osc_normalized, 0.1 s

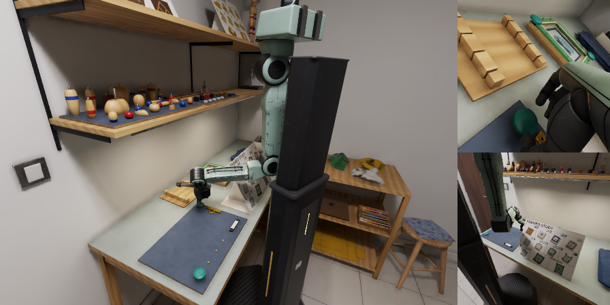R 344 180 42, 0 0 -100, 71 -71 0, 33, tips 20 20 134, 21 92 135, 8 53 89, -13 49 79. Base. Camera -497 704 741, 70 -60 -38, -64 -77 3

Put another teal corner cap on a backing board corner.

[-0.003, 0.005, -0.036, 0.000, 0.000, 0.000, 0.52, 0.000, 0.000, 0.000, -0.004, -0.008, 0.001, 0.000, 0.000, 0.000, 0.000, 0.000, 0.000, 0.000, 0.000, 0.000]
